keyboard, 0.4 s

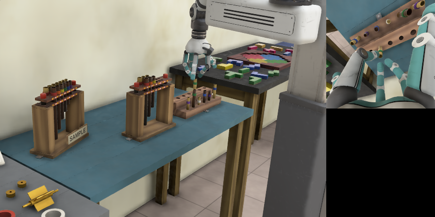R 159 473 1746, 0 100 0, -88 0 48, 20, tips 0 -19 147, 111 -36 131, 11 15 146, -11 14 147, -113 -36 129. Base. Camera 1223, 2 34 94, 100 -5 0

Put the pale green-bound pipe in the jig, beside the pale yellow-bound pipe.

> d1 f20 x7 thumb 0 5 0 middle -4 -4 -1 ring 3 -5 0
